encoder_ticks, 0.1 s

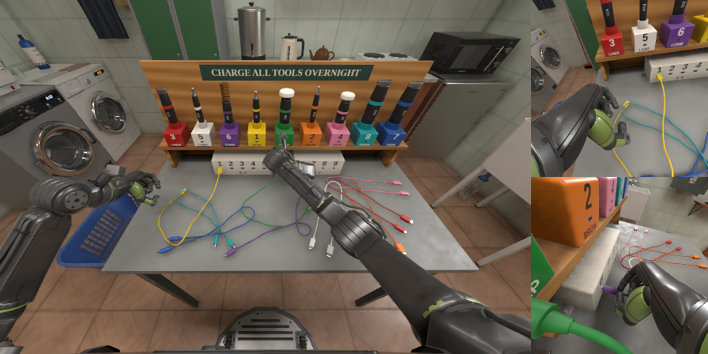R joints 52 2 -47 63 -10 -109 132, 615 -152 33, 44 -8 -89, -9 -99 4, 0, tips 17 38 106, 19 54 109, 6 44 65, -10 42 58, -22 41 52. L joints 1 52 12 120 56 -72 44, 452 337 116, 16 -43 -89, -96 -29 -3, 17, tips 18 -25 106, 17 -69 108, 6 -44 74, -10 -40 66, -21 -39 60. Torso joints 386. Base. Head 0 46. Camera 99 2 556, 70 0 -72, 0 -100 0
2638,2068,1508,2764,1931,808,3549,0,17,38,106,19,54,109,6,44,65,-10,42,58,-22,41,52,2061,2635,2183,3415,2683,1233,2550,17,18,-25,106,17,-69,108,6,-44,74,-10,-40,66,-21,-39,60,386,0,0,2048,2048,2570

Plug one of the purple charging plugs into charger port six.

2647,2063,1509,2748,1930,821,3549,0,22,62,88,26,29,88,6,44,65,-11,42,58,-21,41,52,2062,2635,2181,3414,2682,1233,2550,17,17,-24,106,17,-69,108,6,-44,74,-10,-40,66,-22,-40,59,386,0,0,2048,2047,2569
